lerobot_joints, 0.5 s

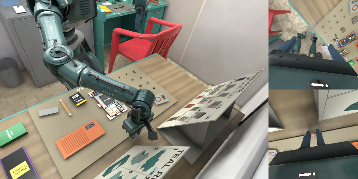R joints 73 54 -75 50 82 -85 29, 538 -512 30, 0 1 -100, -57 -82 -1, 20. L joints 111 6 -86 83 -70 98 -101, 414 -48 273, 0 0 -100, 0 -100 0, 110. Torso joints 405. Base. Camera 543 -834 614, -9 69 -72, 96 25 12
{"right_j1.pos": 73.4, "right_j2.pos": 53.7, "right_j3.pos": -75.0, "right_j4.pos": 49.5, "right_j5.pos": 82.3, "right_j6.pos": -84.8, "right_j7.pos": 29.4, "right_grip.pos": 18, "left_j1.pos": 111.1, "left_j2.pos": 5.6, "left_j3.pos": -86.4, "left_j4.pos": 82.6, "left_j5.pos": -69.8, "left_j6.pos": 98.0, "left_j7.pos": -100.8, "left_grip.pos": 100, "t1.pos": 405.0, "forward.pos": 0.0, "left.pos": 0.0, "turn_left.pos": 0.0}

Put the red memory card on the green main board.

{"right_j1.pos": 72.9, "right_j2.pos": 53.4, "right_j3.pos": -75.0, "right_j4.pos": 49.0, "right_j5.pos": 82.2, "right_j6.pos": -84.4, "right_j7.pos": 29.5, "right_grip.pos": 18, "left_j1.pos": 111.0, "left_j2.pos": 5.6, "left_j3.pos": -86.4, "left_j4.pos": 82.6, "left_j5.pos": -69.8, "left_j6.pos": 98.0, "left_j7.pos": -100.9, "left_grip.pos": 100, "t1.pos": 405.0, "forward.pos": 0.0, "left.pos": 0.0, "turn_left.pos": 0.0}
